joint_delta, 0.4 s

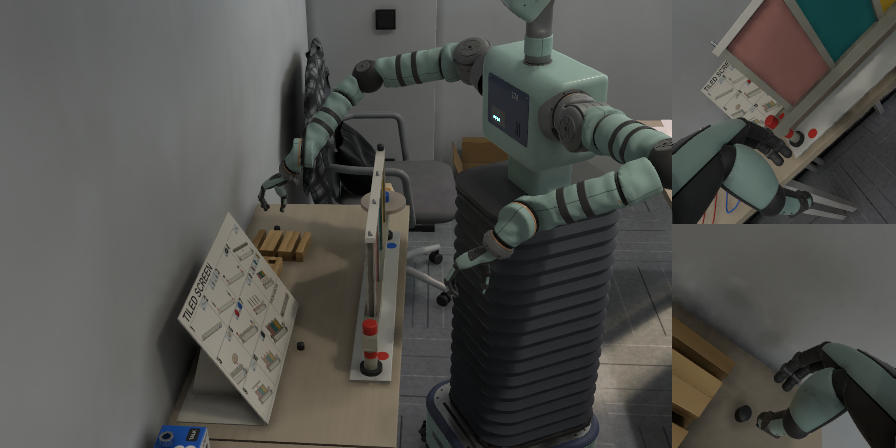R joints 66 55 -92 69 63 -59 111, 584 -391 78, 0 0 -100, 77 -64 0, 34, tips 13 16 105, 20 62 105, 5 63 105. L joints 8 101 -30 128 73 -33 38, 363 354 202, 0 0 -100, -92 38 0, 41, tips 13 -13 105, 18 -66 106, 4 -66 105. Torso joints 344. Base. Camera 1043 1565 1146, -27 -83 -49, -94 33 -4

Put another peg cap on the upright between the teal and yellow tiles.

R491488500483491511498496t500504500i500498500m500498500 L501498500499501498499499t500500500i500499500m500499500
